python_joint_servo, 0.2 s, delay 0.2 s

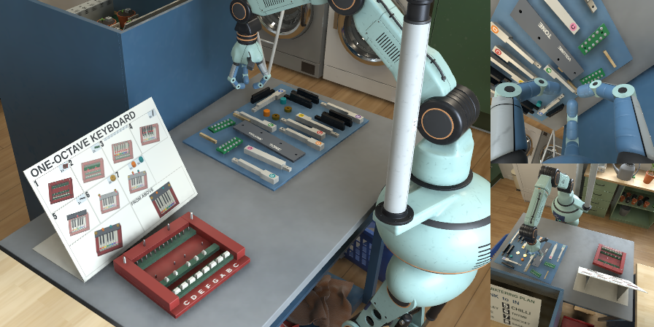R joints -17 42 72 -2 63 -14, 585 171 184, -1 -1 -100, 85 53 -1, 25, tips 0 -27 133, 15 8 133, -15 8 133. Torso joints 320. Base. Camera -810 1171 1140, 66 -47 -59, -58 -82 1
arm.servo_j([-0.289, 0.730, 1.257, -0.032, 1.096, -0.251])
arm.gripper.move(0.025)
arm.move_thumb(0.000, -0.027, 0.133)
arm.move_index(0.015, 0.008, 0.133)
arm.move_middle(-0.015, 0.008, 0.133)
torso.move(0.320)
base.move(0.000, 0.000, 0.000)

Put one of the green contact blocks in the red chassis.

arm.servo_j([-0.295, 0.981, 0.983, -0.035, 1.116, 0.026])
arm.gripper.move(0.016)
arm.move_thumb(0.000, -0.018, 0.133)
arm.move_index(0.012, 0.008, 0.133)
arm.move_middle(-0.012, 0.008, 0.133)
